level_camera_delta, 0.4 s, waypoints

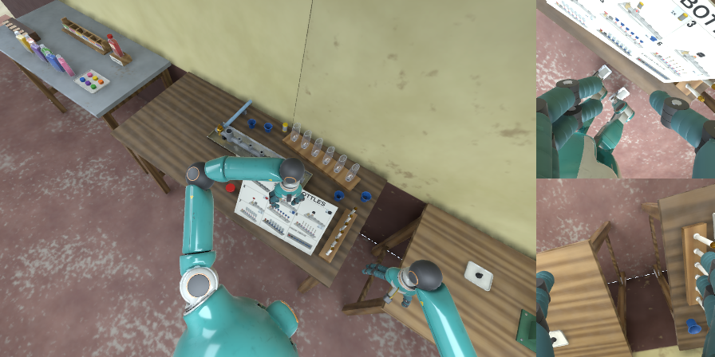R 408 906 104, 0 100 0, -69 0 72, 126, tips 0 -75 146, 12 74 147, -12 74 147. L 85 872 382, 0 100 1, 100 0 2, 42, tips 0 30 146, 12 -29 146, -12 -29 146. Base. Camera 1219, 2 88 48, 100 -3 0

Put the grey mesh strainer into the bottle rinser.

R500500500500500500500 L500500500t500499500i500499500m500499500 B512571448
